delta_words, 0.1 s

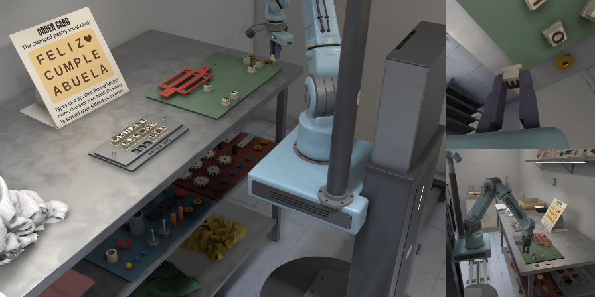R 164 815 1856, -2 100 1, -56 -1 83, 17. Base. Camera 1739, -1 55 84, 100 1 0

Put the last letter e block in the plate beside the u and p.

R left 35 up 1 near 41 ccw 2 close 7 B500500500
